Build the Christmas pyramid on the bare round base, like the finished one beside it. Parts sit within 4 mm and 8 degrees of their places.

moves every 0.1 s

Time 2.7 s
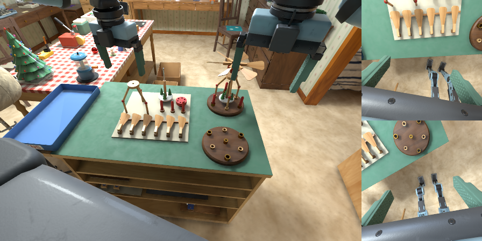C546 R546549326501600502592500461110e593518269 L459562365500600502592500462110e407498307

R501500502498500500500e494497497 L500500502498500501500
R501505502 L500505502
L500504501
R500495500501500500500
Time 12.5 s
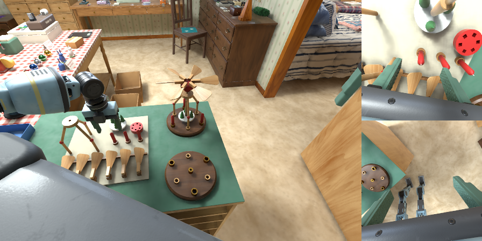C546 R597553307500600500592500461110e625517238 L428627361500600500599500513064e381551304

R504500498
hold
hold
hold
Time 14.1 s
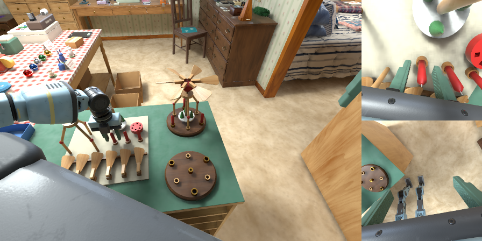C546 R598552307501600500592500461110e626517238 L428641361500600499599501514040e384556306

hold
hold
hold
hold
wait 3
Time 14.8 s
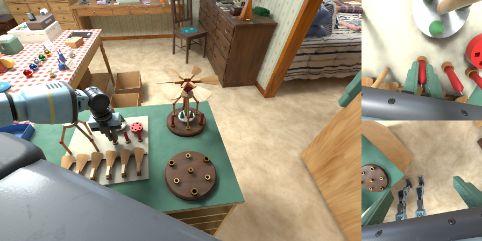C546 R598552307501600500592500461110e626517238 L428641361500600499599501514013e384556306

L500493500
L500485500e497491499
L500476500
R500500500 L503470499
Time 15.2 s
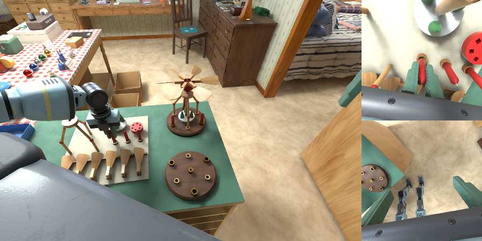C546 R598552307501600500592500461110e626517238 L428637361500600499599501514013e383553305

L511462497
L521456495500501500500
L532462492499503500500
L542474489499504500500
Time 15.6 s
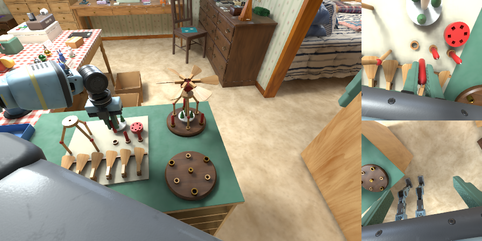C546 R598552307501600500592500461110e626517238 L436619359500600499599500512013e383549306

L550489488499504500500e521499519
L553501487500504500500e526502522
L554506486500504500500e530505522
L555506486500504500500e533507521
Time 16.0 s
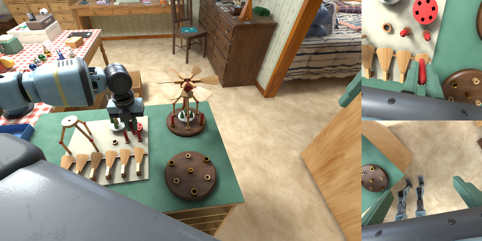C546 R597552307501600500592500461110e626517238 L455617353499600499600501507013e393550314

L555505486500504499500e536506520
L554508485500504499500e538507519
L554507486500504500500
L554506486500504500500
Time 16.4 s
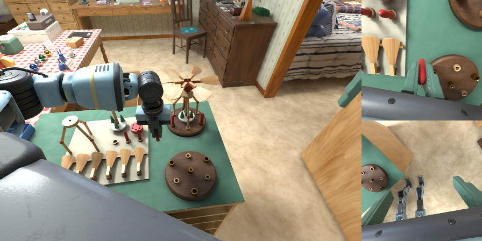C546 R598553307501600500592500461110e626517238 L479620348499600499600501501013e410553323

L554506486500504499500
L555506486500504499500
L555506487500504500500e549505509
L554507487500504500500e550504506
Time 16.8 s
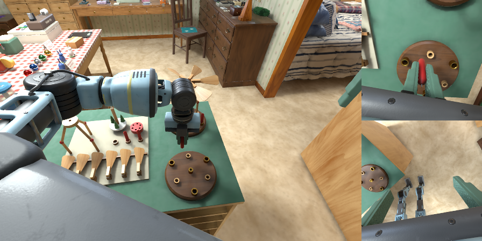C546 R598552307501600500592500461110e626517238 L505622341499600499600501494013e431557327

L550509487500504499500e547506502
L545512488500503499500
L532516491500502500500
L520518495500502500500
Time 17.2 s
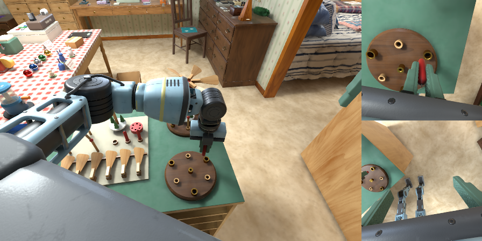C546 R597552307501600500592500461110e626517238 L524628336499600499599501490013e449560327

L509514498
L503510499
L500505500
hold
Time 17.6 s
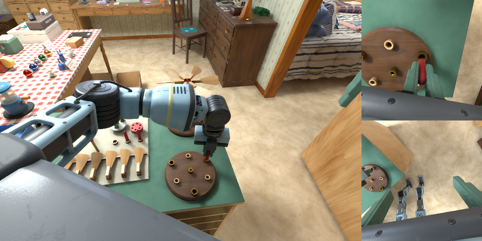C546 R597552307501600500592500461110e626517238 L526632335499600499599500489013e452563326

hold
L500503502501500500500
L500506503
L500508502
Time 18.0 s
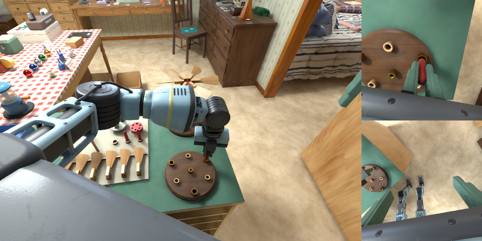C546 R597552307501600500592500461110e626517238 L526634336499600500599501489013e452563326

L500508501
L500509500
L500509500
L500507500
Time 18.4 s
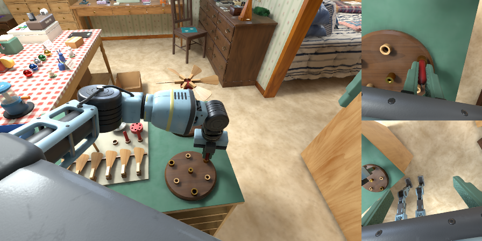C546 R597552307501600500592500461110e626517238 L526638336499600500599501489013e452565325

L500505500
hold
hold
hold
L500502500500500500513
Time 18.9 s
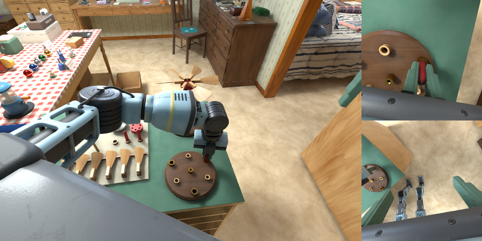C546 R598552307501600500592500461110e626517238 L526638336499600500599501489013e452566325

hold
hold
hold
L500495500
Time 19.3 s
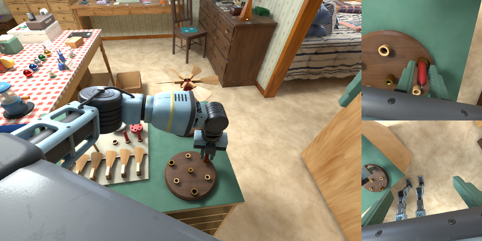C546 R597552307501600500592500461110e626517238 L526639336499600500599501489026e452566325

L500489500
L500479500
L500468500e497481505
L494460502e491476506
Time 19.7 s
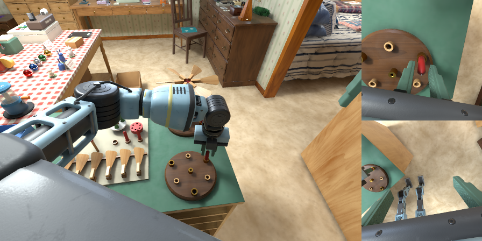C546 R597552307501600500592500461110e626517238 L526630336500600500599500489026e451562326

L483457506500499500500e480476507
L471461509500498500500
L463465511500497500500
L458469513500496500500
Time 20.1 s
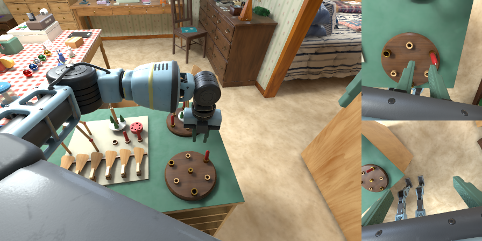C546 R597552307500600500592500461110e626517238 L515613340500600500600500491026e439552328

L456472513499496501500
L455475514499496501514
L455478515500496500500e460486493
L452485515500496500500e459488490
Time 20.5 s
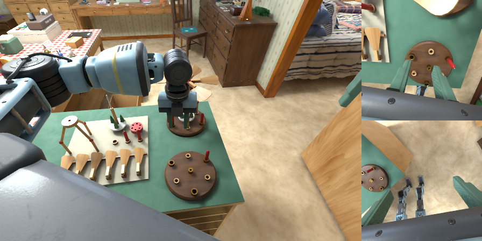C546 R597552307500600500592500461110e626517238 L496602346500600500600500497040e421547327

L450494515500496500500
L450504516500496501500
L451513515500496501500
L453520515500496500500
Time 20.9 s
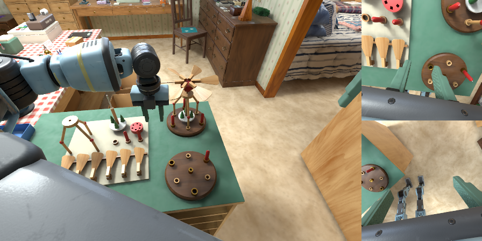C546 R598553307500600500592500461110e626517238 L475603352500600500600500503040e405547321

L454525514500496500500
L455526514500496500500
L456527514500496501500e478503486
L458528513500496501500
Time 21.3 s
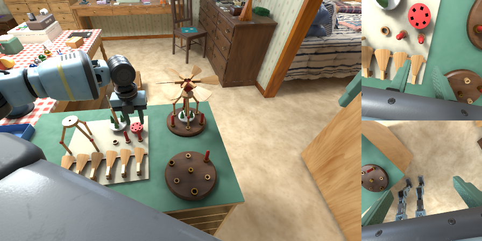C546 R598552307501600500592500461110e626517238 L456614358500600500600500509040e393550314

L463528512500496500500
L471525509
L480522506500498500500
L489517503
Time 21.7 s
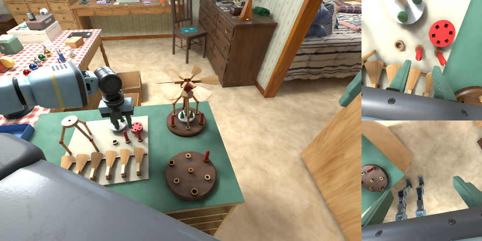C546 R597552307501600500592500461110e626517238 L444623362500600499599500513040e389552311

L495511501
L499506500
hold
L500501500
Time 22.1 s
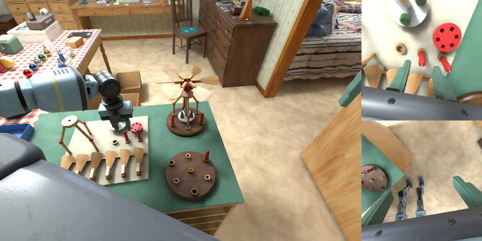C546 R597552307501600500592500461110e626517238 L441628362500600499599500514040e389553310

hold
L500500500
L500503501
L500508501
L500514500
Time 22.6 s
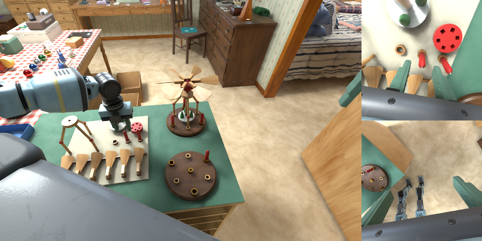C546 R597552307501600500592500461110e626517238 L441629363500600499599500514040e389554310

L500520500
L500522500
L500520500
L500515500
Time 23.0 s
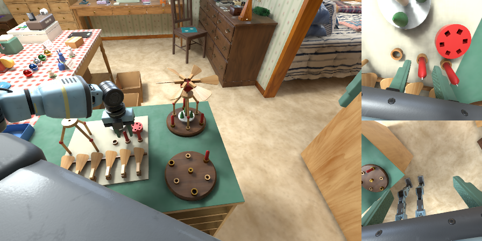C546 R597552307501600500592500461110e626517238 L441638363500600499599500514040e391557311

L500510500
L500506500
hold
hold
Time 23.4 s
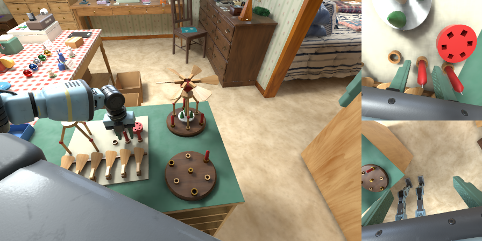C546 R597552307501600500592500461110e626517238 L441641363500600499599500514040e391558311

L500500500500500500460
hold
hold
hold
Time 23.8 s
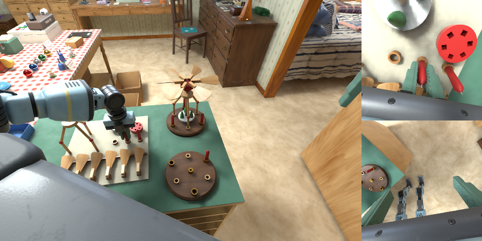C546 R597552307501600500592500461110e626517238 L441641363500600499599500514013e391558311

hold
hold
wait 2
L500494500
L500486500e498491500
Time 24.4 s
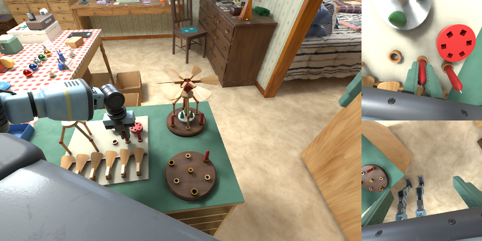C546 R597552307501600500592500461110e626517238 L441639363500600499599500514013e391558311

L502478499
L505474496500501500500
L515474487500502500500
L527474479500503500500
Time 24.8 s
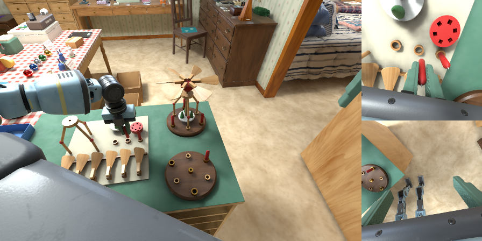C546 R598553307501600500592500461110e626517238 L446629359500600500599500512013e390554311

L536481471500503500500
L540490467499504500500
L541497466499504500500e515501511
L542499466500505500500
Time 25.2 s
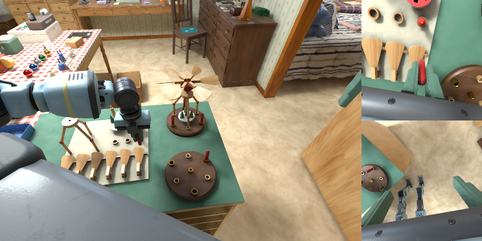C546 R598552307501600500592500461110e626517238 L463625345499600500600501506013e393553314

L542500466500505500500
L542500465500504500500
L542500466500504500500
L542500466500504500500e532506515
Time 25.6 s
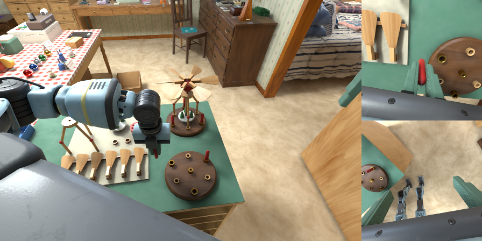C546 R597552307501600500592500461110e626517238 L481625331499600500600501500013e404557320

L542500466500505500500e536505514
L541500466499505500500e539506513
L541500466499504499500
L541502466500504499500
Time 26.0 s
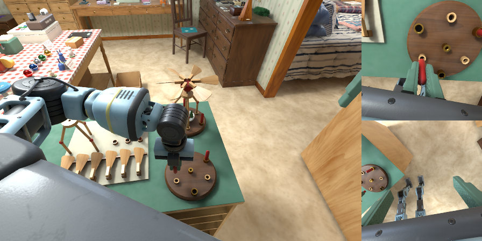C546 R597552307501600500592500461110e626517238 L498625316499600500600501493013e421559325

L539504468500504500500
L534508472500504500500
L524512480
L514514488500502500500
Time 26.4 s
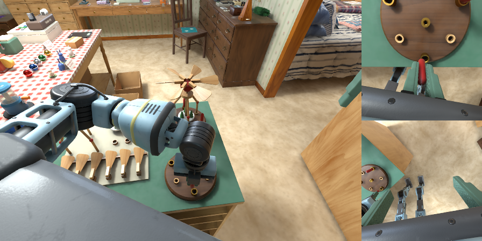C546 R597552307501600500592500461110e626517238 L511629305499600500599501488013e437564326

L506513495e509504499
L502509499
L501504500
L500502500
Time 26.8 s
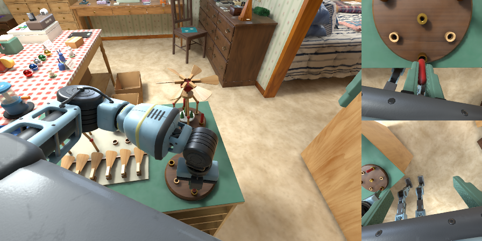C546 R597552307501600500592500461110e626517238 L512632305499600500599501487013e440566326

hold
hold
L500504500
L501509500
L501512499
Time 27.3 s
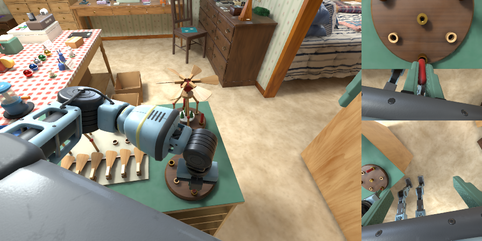C546 R598552307501600500592500461110e626517238 L512634305499600500599501487013e440567325

L500511500
L500510500
L500508500
L500505500
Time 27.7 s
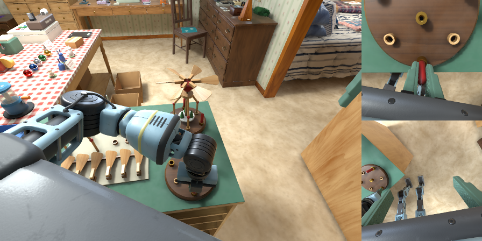C546 R598552307501600500592500461110e626517238 L512638305499600500599501487013e440569325

hold
hold
L500501500500500499513
hold
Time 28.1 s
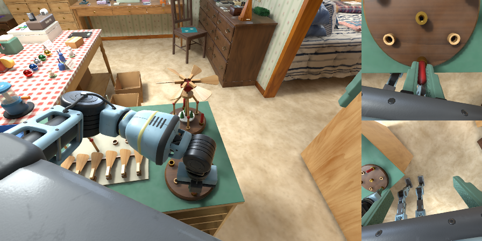C546 R598552307501600500592500461110e626517238 L512638305500600500599500487021e440570325

hold
L500500500
L500499500
L500493500
L500483500
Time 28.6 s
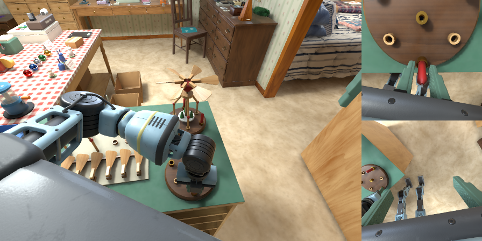C546 R597552307501600500592500461110e626517238 L512638305500600500599500487026e439569325

L500471501
L498463502500499501500
L489464512500498501500e487476506
L478472523500497500500
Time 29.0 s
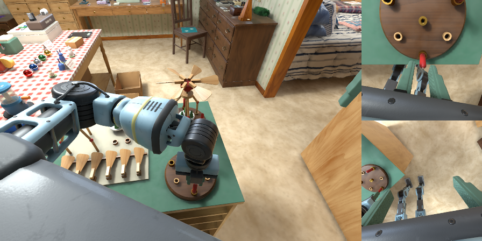C546 R597552307500600500592500461110e626517238 L510624307499600501599501489026e437562327

L468485533500496500500
L463496538500495500514
L461501541500495500500
L461503541500495500500
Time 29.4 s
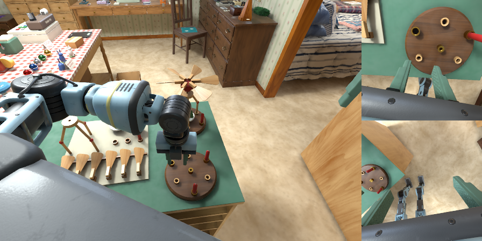C546 R597552307501600500592500461110e626517238 L496620322500600500600500496040e419557325

L462503540500495500500e466492490
L462502540500495500500
L461502541500495501500
L461503540500495501500
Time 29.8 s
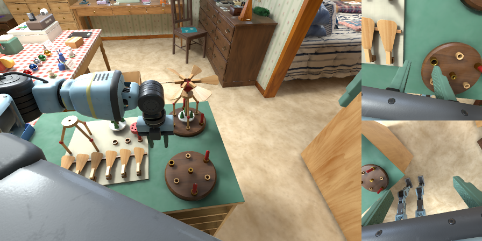C546 R597552307501600500592500461110e626517238 L479621339500600500600500503040e406555321

L462502540500495500500
L462502540500495500500
L463505538500495500500e489496494
L467508534500496500500
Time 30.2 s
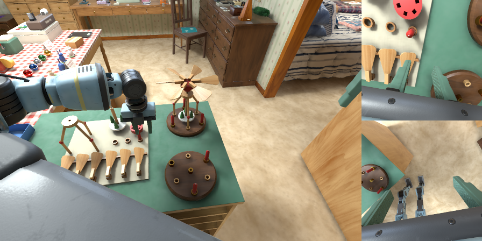C546 R598552307501600500592500461110e626517238 L463622356500600499599500510040e399554317

L475510526501497500500
L484512517500498500500
L492511509
L497508503
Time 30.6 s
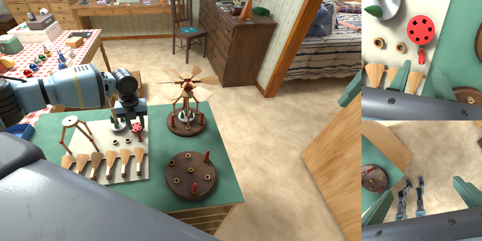C546 R598553307501600500592500461110e626517238 L455627365500600499599500514040e398555316

L500505501
hold
hold
hold
L500505499501499500500
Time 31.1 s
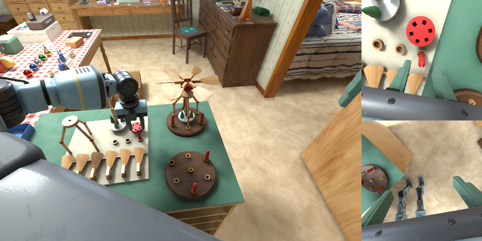C546 R598553307501600500592500461110e626517238 L455628365500600499599500513040e398556317

L500511499
L499518500
L500521501
L500521500
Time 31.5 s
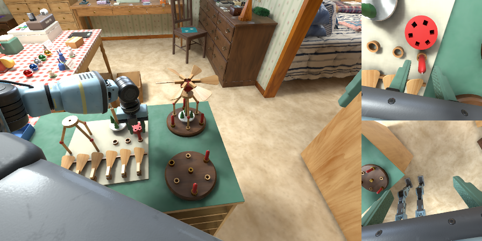C546 R598553307501600500592500461110e626517238 L455635365500600500599500514040e399558317

L500517500
L500512500
L500508500
L500504500
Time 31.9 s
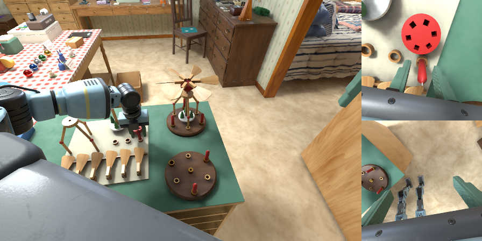C546 R598553307501600500592500461110e626517238 L455641365500600500599500514040e401561317

hold
hold
L500500500500500500460
hold
hold
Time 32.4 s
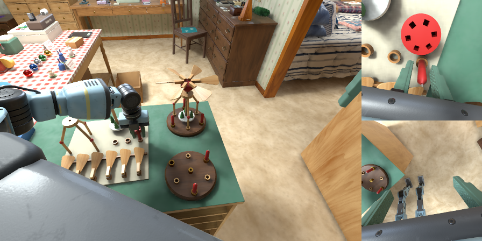C546 R598553307501600500592500461110e626517238 L455641365500600500599500514024e401561317

hold
hold
hold
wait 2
L500493500
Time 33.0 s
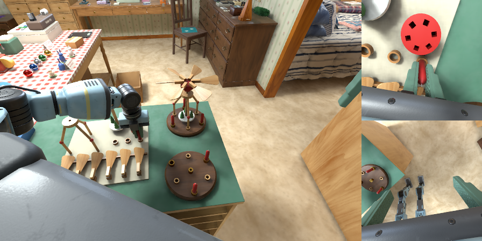C546 R598553307501600500592500461110e626517238 L455641365500600500599500514013e401561317

L501486499
L503479498500501500500e496488501
L508476493500502501500
L520477483500504501500
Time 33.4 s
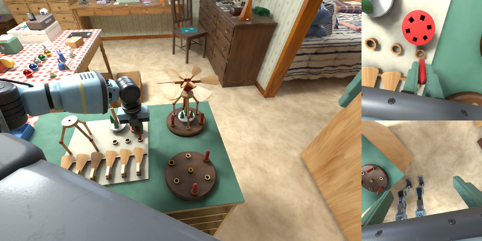C546 R597552307501600500592500461110e626517238 L458632362499600500599501512013e399557317

L531481474500506500500
L538488467500508500500
L541493465500508500500
L542495464499508500500e521501510
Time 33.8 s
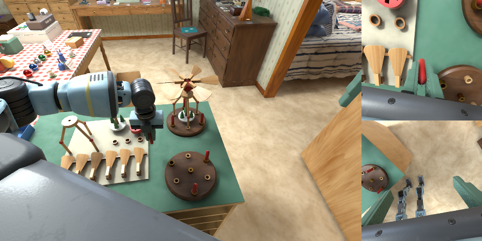C546 R597552307501600500592500461110e626517238 L472627350499600501600501502013e403557319

L541496465499508500500e524501511
L539499467500508500500e525503510
L534505470500507500500e525507508
L524510479500505500500
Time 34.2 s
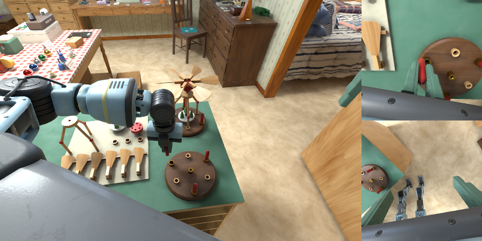C546 R597552307501600500592500461110e626517238 L488627336499600501600501491013e414558323

L514514487500503500500
L507513494
L502509499
L500505500
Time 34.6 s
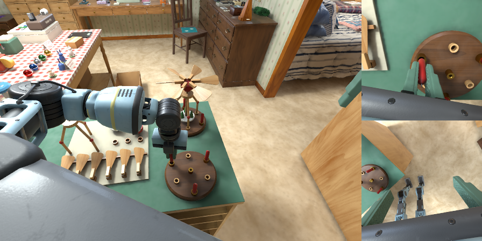C546 R598552307501600500592500461110e626517238 L492632333499600501599501488013e418561324

hold
hold
hold
L500504499
L499509499499500499500
